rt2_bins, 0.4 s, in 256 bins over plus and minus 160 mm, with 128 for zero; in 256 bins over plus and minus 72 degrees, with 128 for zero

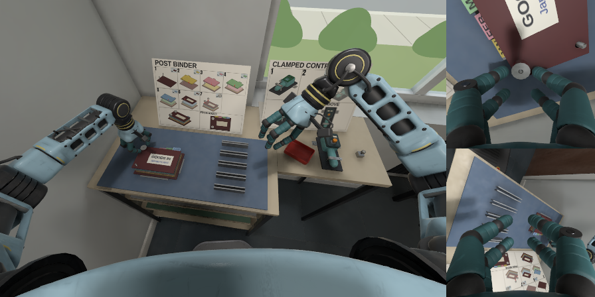R 390 -146 275, -19 54 -82, -27 78 57, 19, tips 19 -18 131, 19 18 131, -19 18 131, -19 -18 131. L 537 329 69, 5 7 -100, -81 59 0, 30, tips 18 23 131, 19 -24 131, -19 -23 131, -19 23 131. Base. Camera 124 -3 650, 54 -2 -84, -5 -100 0

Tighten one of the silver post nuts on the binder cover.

0 128 128 128 128 128 128 211 128 128 128 128 128 128 128 128 128 128 128 128 116 127 127 128 128 214 186 128 128 128 128 128 128 128 128 128 128 128 128 128 128 128
